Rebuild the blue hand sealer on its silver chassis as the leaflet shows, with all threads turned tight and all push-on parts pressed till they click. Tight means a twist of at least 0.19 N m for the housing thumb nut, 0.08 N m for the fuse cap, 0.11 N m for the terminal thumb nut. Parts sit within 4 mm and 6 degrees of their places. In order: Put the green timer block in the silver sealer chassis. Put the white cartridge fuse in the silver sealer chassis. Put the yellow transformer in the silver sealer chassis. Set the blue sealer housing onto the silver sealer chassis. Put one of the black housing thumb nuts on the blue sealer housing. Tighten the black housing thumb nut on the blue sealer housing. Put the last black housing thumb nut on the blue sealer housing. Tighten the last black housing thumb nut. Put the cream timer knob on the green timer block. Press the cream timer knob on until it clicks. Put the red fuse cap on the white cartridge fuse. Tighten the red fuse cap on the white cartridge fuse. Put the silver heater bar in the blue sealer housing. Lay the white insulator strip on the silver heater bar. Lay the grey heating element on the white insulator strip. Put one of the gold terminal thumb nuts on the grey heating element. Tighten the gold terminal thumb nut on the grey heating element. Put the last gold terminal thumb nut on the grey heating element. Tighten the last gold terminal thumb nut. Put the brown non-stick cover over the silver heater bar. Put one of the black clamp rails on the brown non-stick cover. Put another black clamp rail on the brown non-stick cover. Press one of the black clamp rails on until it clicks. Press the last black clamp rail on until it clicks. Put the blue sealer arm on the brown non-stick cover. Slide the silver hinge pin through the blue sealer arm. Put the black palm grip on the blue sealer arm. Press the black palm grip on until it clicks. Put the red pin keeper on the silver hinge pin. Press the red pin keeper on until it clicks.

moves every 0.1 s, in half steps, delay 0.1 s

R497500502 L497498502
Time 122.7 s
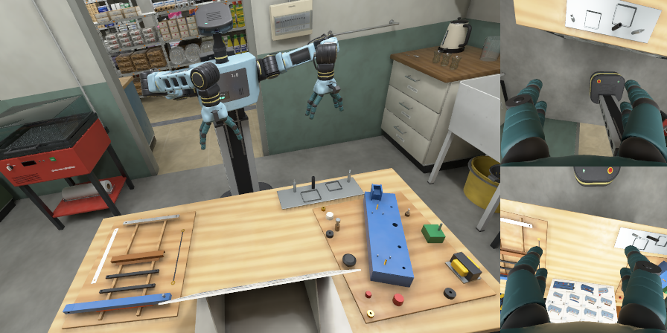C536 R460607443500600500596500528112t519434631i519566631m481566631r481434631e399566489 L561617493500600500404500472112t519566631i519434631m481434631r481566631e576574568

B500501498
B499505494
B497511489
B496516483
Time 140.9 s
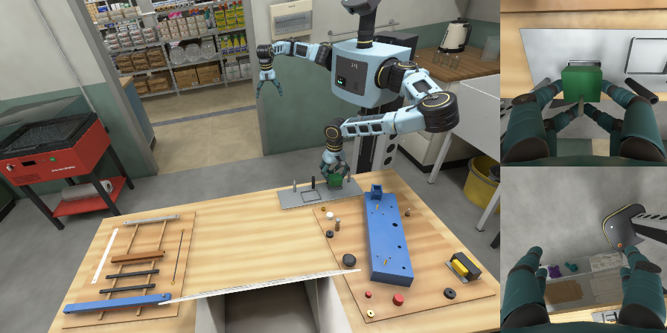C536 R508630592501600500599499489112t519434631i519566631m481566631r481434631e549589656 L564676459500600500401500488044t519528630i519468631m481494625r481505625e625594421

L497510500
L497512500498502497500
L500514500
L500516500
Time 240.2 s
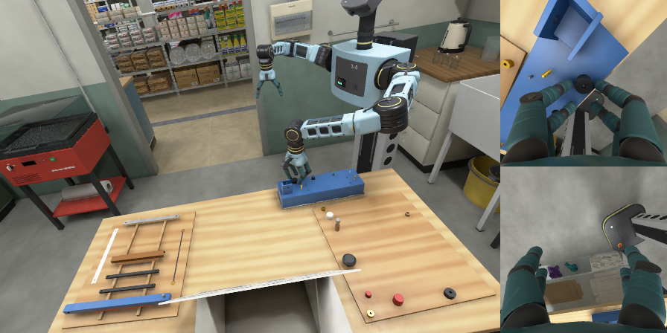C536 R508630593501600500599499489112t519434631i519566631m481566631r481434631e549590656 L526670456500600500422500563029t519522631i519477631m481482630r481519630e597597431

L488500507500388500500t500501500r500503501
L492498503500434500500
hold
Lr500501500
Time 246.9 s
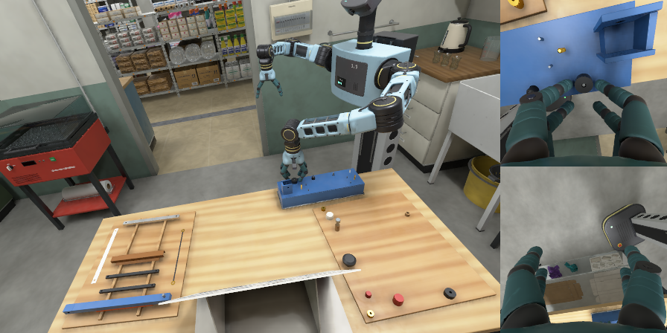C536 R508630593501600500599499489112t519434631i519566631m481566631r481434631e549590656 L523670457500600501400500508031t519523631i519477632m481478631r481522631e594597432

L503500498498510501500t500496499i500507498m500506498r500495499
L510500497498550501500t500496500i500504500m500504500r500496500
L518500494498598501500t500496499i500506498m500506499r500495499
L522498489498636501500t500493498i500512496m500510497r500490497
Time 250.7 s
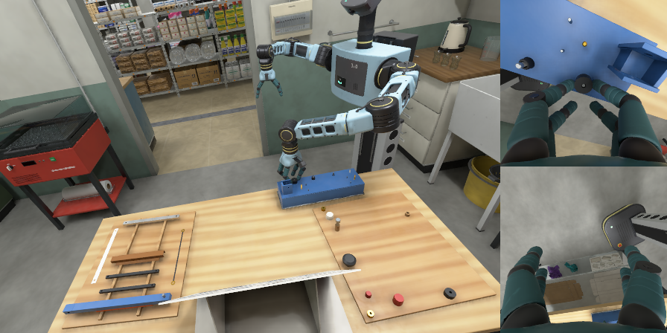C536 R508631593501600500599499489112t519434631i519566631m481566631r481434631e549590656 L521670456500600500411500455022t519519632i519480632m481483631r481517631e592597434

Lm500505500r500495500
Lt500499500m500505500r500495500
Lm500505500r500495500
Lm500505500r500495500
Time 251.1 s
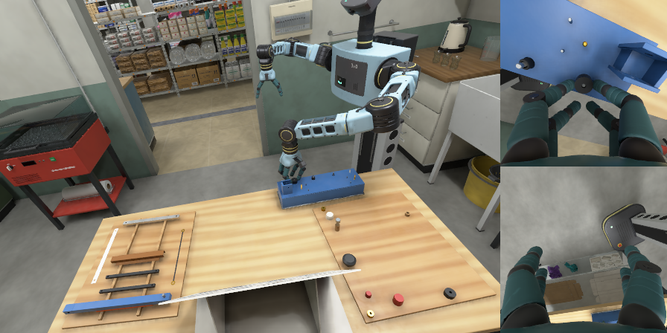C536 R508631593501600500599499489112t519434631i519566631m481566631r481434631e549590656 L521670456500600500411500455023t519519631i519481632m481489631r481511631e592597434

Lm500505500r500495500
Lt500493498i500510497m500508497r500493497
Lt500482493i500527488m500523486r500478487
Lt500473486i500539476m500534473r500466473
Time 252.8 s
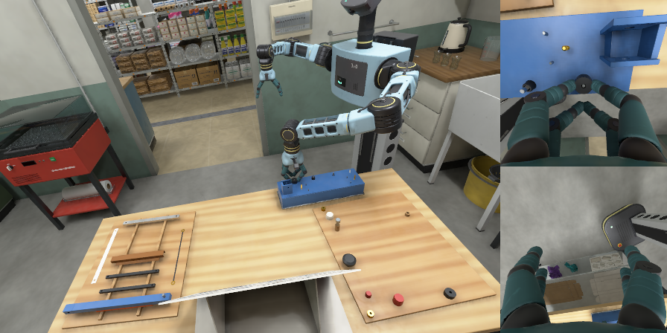C536 R508631593501600500599499489112t519434631i519566631m481566631r481434631e549590656 L523670457500600500400500495017t519516630i519483631m481495630r481505630e594598433

L512498499500560500500
L513496498500568500500e506492495
L513496498500570500500
L514496495500570500500
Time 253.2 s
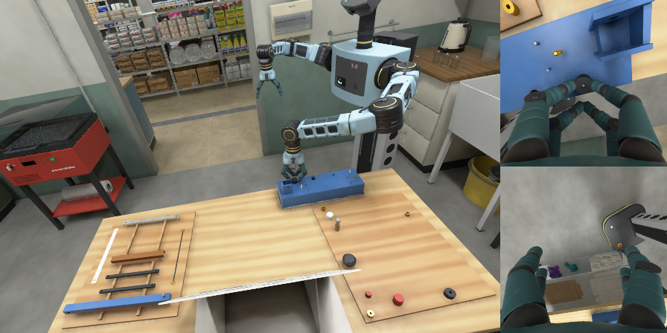C536 R508631593501600500599499489112t519434631i519566631m481566631r481434631e549590656 L524671457500600500402500520017t519516630i519483631m481495630r481505630e595597432

L514496495500570503500
L511498494500566503500
L509498496498548501500
L506496498500528500500
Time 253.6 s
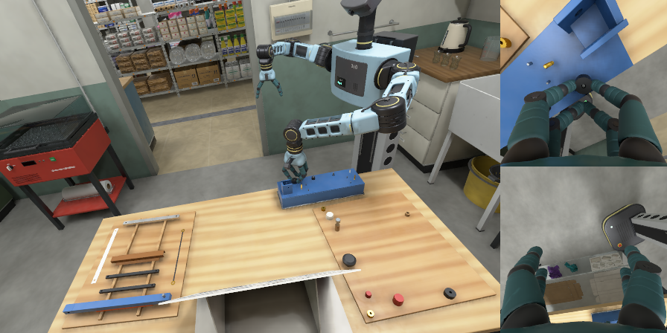C536 R508631593501600500599499489112t519434631i519566631m481566631r481434631e549590656 L526670456500600500416500554017t519516630i519484631m481495630r481505630e596597431

hold
hold
hold
hold
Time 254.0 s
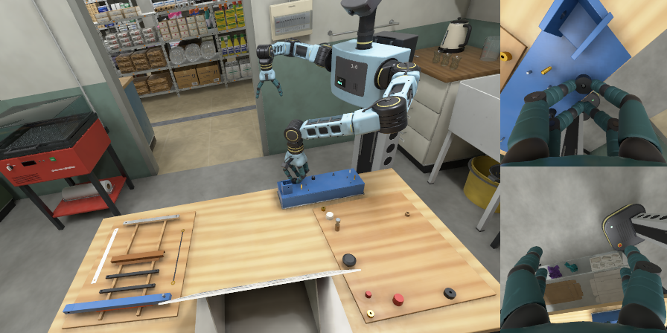C536 R508631592501600500599499489112t519434631i519566631m481566631r481434631e549590656 L526670456500600500423500564016t519516630i519484631m481495630r481505630e597597431

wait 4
L503494500
hold
hold
L506496498498524501500
L508496497498544501500t499474486i501541472
L510496493498562501500i501541472
L510494493500566500500i501541472
L508494494501552502500i501540472
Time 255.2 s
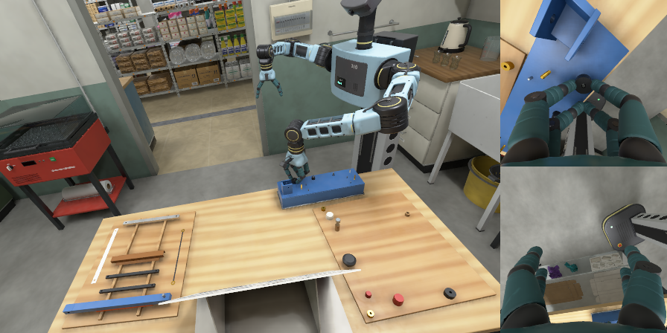C536 R508630592501600500599499489112t519434631i519566631m481566631r481434631e549590656 L527670455500600500435500576016t520516630i519484631m481495630r481505630e597597431

L505496496i502540473
Li502540472
Li502540472
Li502540472
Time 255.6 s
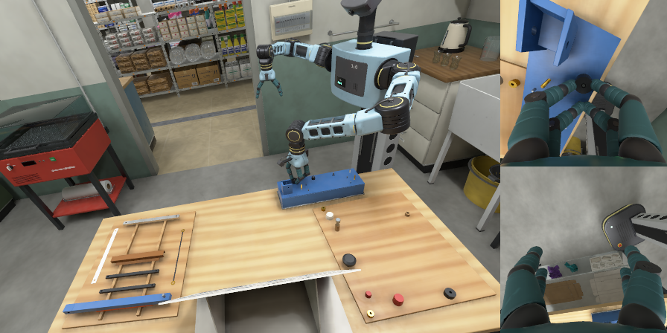C536 R508630592501600500599499489112t519434631i519566631m481566631r481434631e549590656 L527670454500600501452499588016t520516630i519484631m481495630r481505630e598597430

Li502540472
Lt499479491i502533482m500529480r500472480
Lt499493498i501512496m500511495r500489495
Lt500501500i500499500m500499500r500501500
Lt500503500i500497500m500497500r500503500
L503496500t500505500i500496500m500495500r500505500
L503494500t499510500i500492499m500484500r500515500
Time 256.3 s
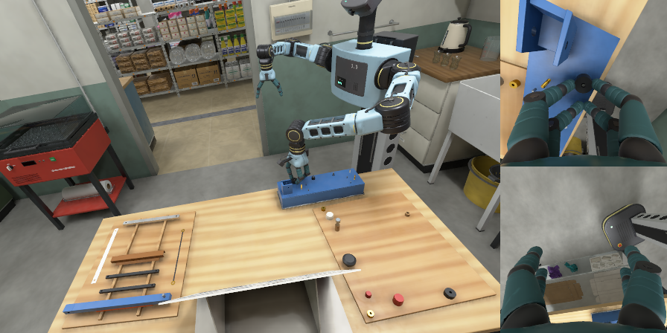C536 R508630593501600500599499489112t519434631i519566631m481566631r481434631e549590656 L527670454499600500453499588022t520518631i519481631m481493631r481507631e598597430

L503488500t499507500i500492499r500515500
L503474500t499501500i500497500m500488500r500512500
L503460500i500501500
L503448500
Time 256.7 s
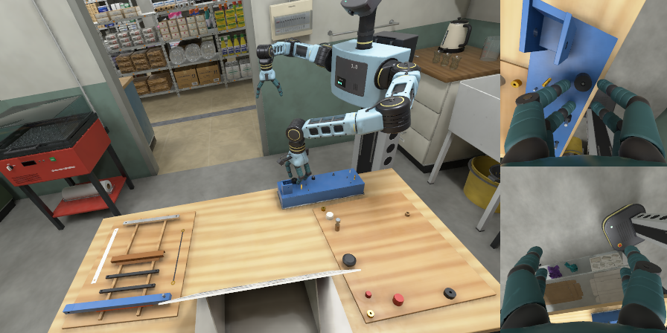C536 R508631593501600500599499489112t519434631i519566631m481566631r481434631e549590656 L527669454499600500453499588036t519526631i519474631m481479631r481521631e598596430

L502442499
L502448499
L503458500
L503472500
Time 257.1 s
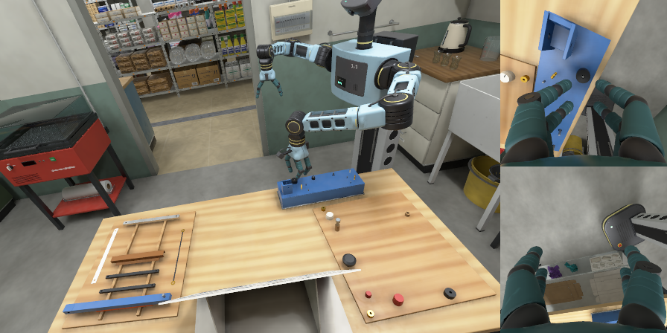C536 R508631593501600500599499489112t519434631i519566631m481566631r481434631e549590656 L527661454499600500453499588032t519524631i519476631m481476631r481523631e599593429

hold
hold
hold
hold
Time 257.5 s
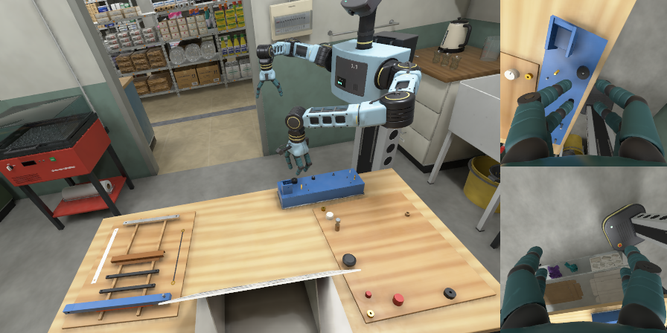C536 R508631593501600500599499489112t519434631i519566631m481566631r481434631e549590656 L527657454499600500453499588032t519524631i519476631m481476631r481523631e600592429

hold
hold
L502502499
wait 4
B496500497
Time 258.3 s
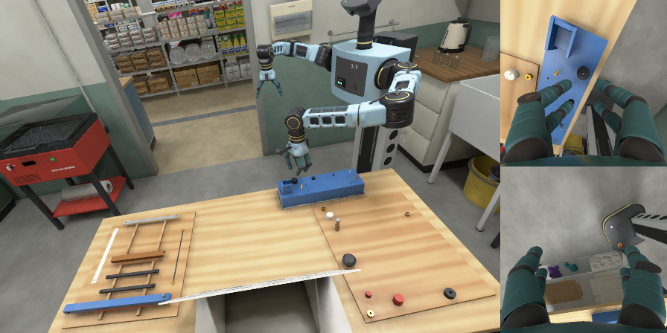C536 R508631593501600500599499489112t519434631i519566631m481566631r481434631e549590656 L527657454499600500453499588032t519524631i519476631m481476631r481523631e600592429

B485501487
B469503473
B454505461
L514492505498500501500 B445506454
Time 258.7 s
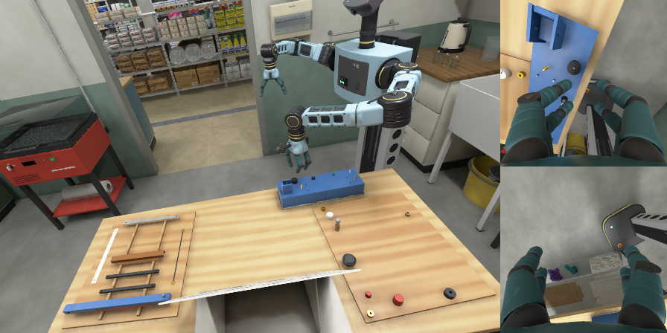C536 R517631600501600500599499484112t519434631i519566631m481566631r481434631e559590660 L529658461500600501458499591032t519524631i519476631m481476631r481523631e601592432

B443506452
B449505455
B460504465
B475503478
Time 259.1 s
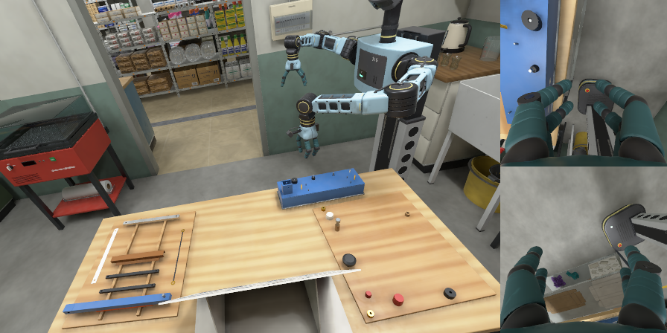C536 R548630621500600500596500471112t519434631i519566631m481566631r481434631e595590674 L542657482499600500470500595032t519524631i519476631m481476631r481523631e607592442

B488502490
B492506491
B485513483
B474521471
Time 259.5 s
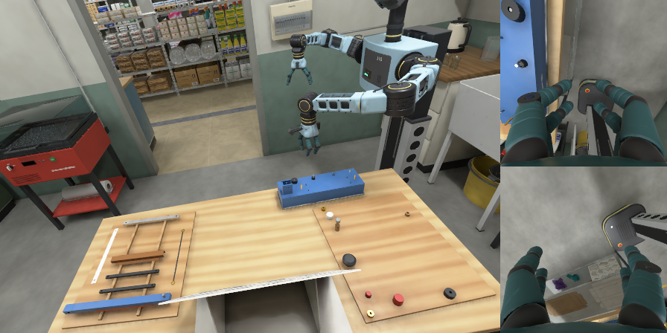C536 R555631624501600500594499467112t519434631i519566631m481566631r481434631e608590677 L543658485500600500474500596032t519524631i519476631m481476631r481523631e609592445

B465528461
B458535452
B453541446
B450544442
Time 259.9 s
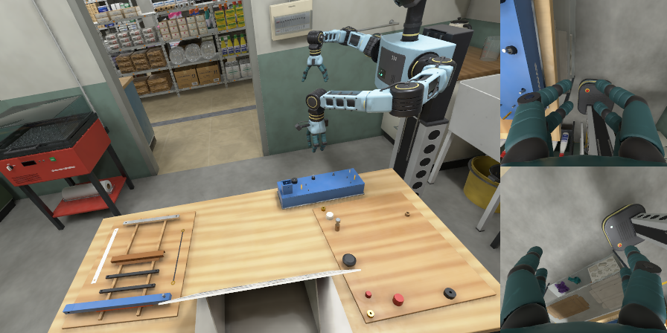C536 R582630627500600500590500456112t519434631i519566631m481566631r481434631e636590674 L554657490499600500485500599032t519524631i519476631m481476631r481523631e613592442

B449544441
B449544441
B451542444
B456538449
